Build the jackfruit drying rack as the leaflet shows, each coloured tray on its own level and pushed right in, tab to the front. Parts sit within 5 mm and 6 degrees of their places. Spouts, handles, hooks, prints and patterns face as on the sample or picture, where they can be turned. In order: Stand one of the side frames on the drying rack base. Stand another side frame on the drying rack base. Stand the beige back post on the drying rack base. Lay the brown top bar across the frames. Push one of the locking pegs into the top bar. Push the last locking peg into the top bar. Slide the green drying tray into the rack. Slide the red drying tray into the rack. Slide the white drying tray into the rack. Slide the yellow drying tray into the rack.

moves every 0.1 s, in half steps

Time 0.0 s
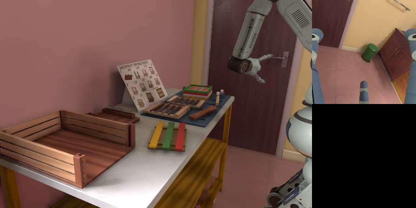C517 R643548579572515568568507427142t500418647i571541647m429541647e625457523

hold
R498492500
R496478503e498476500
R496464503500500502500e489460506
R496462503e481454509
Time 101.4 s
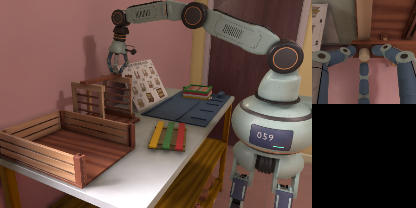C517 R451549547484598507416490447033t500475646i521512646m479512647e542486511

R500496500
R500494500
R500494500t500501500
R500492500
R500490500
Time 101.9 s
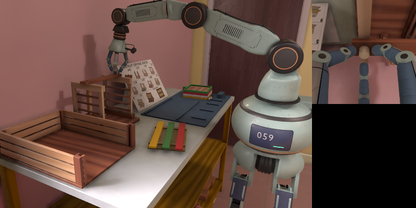C517 R451547547484598507416490447033t500476646i521512646m479512647e542486511

R500486500
R500486500
R500486500
R500488500
hold
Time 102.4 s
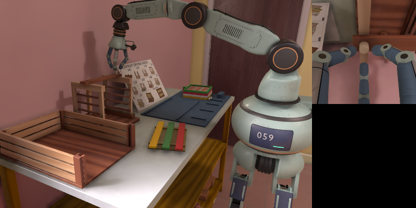C517 R451544547484598507416490447032t500476646i521512646m479512647e542486511

hold
hold
R512500512500502500500t500487500i510506500m490506499
R528498524500504502500t500485500i512508500m487507499
R546500535503508504500i511507500m489506500
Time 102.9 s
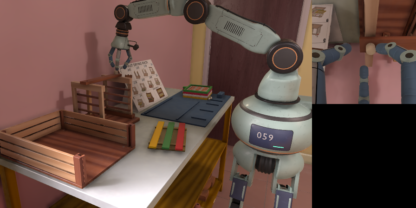C517 R455544551483598508415489449054t500464646i530517646m470517646e544481512

R561504541505510505500
R574510543505512505500
R583514547505516505500
R585518549503518506500
R585522549503516506500
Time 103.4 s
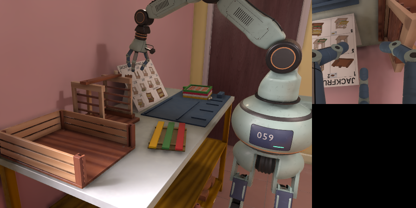C517 R476547564479597514409486460061t500461646i534520646m467519647e559461512

R585522551503516506500
R585522549501518504500
R583522549500518502500
R581522550500518502500
R583524549500518502500
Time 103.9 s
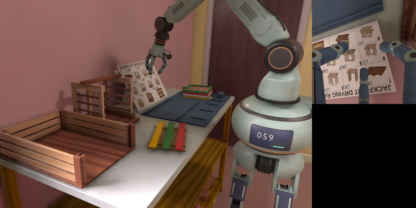C517 R499553578477596519405482476061t500461646i534520646m467519647e570453516

R583524547498518502500
R583526549498518502500
R583526551496518501500
R583526551496518501500
R583526551496518499500
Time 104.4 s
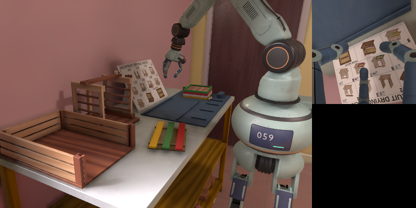C517 R522561591479596520402480493061t500461646i534520646m467519647e579451523

R585528551496520499500
R585530551493520497500
R583530551493520497500
R584528553493520495500
R583530549493520495500
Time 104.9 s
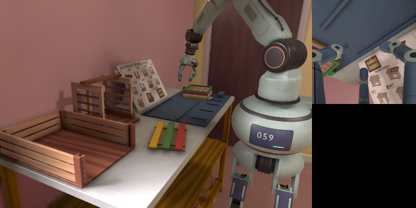C517 R545569605484597517402482512061t500461646i534520646m467519647e586453534

R581530550493520493500
R581532552493520493500
R581532550490520491500
R579532548490520491500
R579534550490520489500
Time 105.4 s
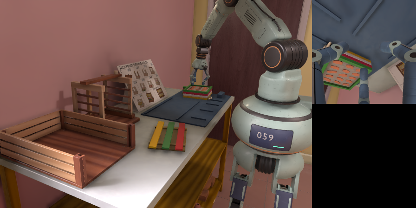C517 R567577619494599510406491532061t500461646i534520646m467519647e593461546

R579536550492520489500
R577538548492520487500
R574542547490520487500
R570544545490520487500
R565546538492518487500
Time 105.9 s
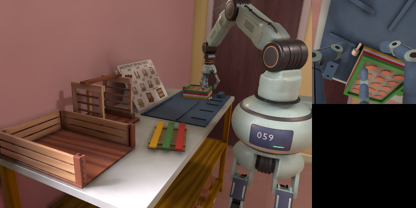C517 R588589631506600500413505549061t500461646i534520646m467519647e600476560

R553546530494514487500
R538542520494510491500
R525532514497508494500
R511518506
hold
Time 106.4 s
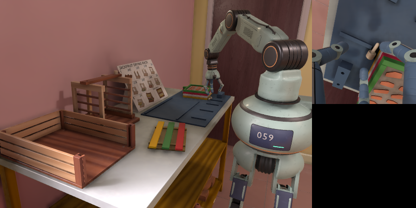C517 R596597635511599496417512555061t500461646i534520646m467519647e603487566

hold
hold
R500506500
R500512500
R498516500
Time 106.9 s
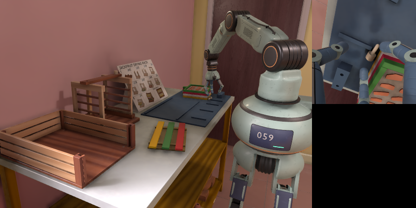C517 R596599635511599496417512555061t500461646i534520646m467519647e603488566

R498518498
R500520498
R500520500500502500500
R500518500
R500516500
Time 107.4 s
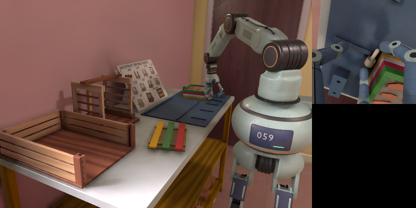C517 R596604635511599496418512556061t500461646i534520646m467519647e603491567

R500512500
R500510500
R500506500
hold
Rt500504500i496498500m505498500
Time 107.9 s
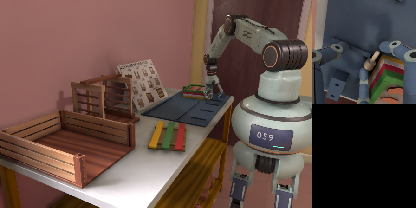C517 R596605635511599496418511556061t500462646i534520646m467519647e603493568

hold
Rt500504500i496497500m505497500
Rt500504500i496497500m504498500
Rt500500501i500499500m501499500
Rt500503500i496498499m505497499
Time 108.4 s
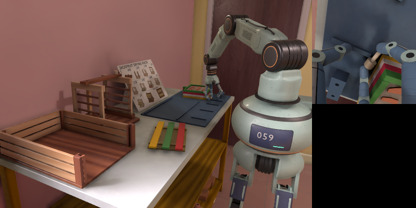C517 R596605635511599496418511556050t500466647i529516646m472516647e603493568

Rt500506498i492496497m509495497
Rt500508497i490494497m511494496
Ri491495497
R500496500t500505499i489495497m511496497
R500490500
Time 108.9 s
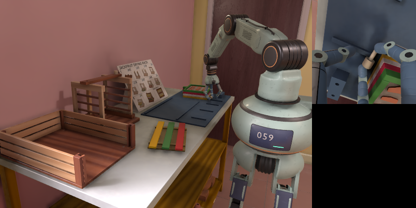C517 R596605635511599496418511556039t500476644i528513646m475511645e603493568

R502484500t500495503i499503501m498505502
R502482498m497507502
R502484500t500494502i498504501m497508502
R502488500i498502500
hold
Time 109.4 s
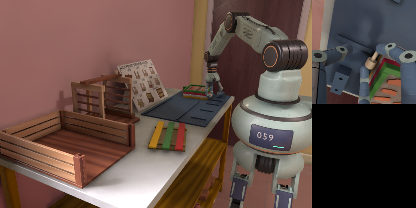C517 R596601635511599496418511556048t500470647i527517647m472518647e603490567

Ri499499499m501499499
Rm501498499
Ri499498500
Rm502498499
hold
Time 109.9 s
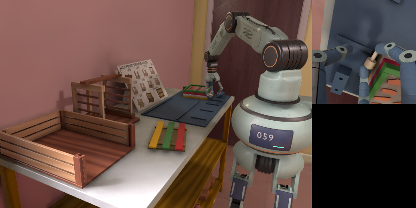C517 R596601635511599496418512556046t500469647i527516647m473516646e603490567

hold
hold
R495500493498502500500i498499499
R492500485498506500500m502499500
R489498480496510503500
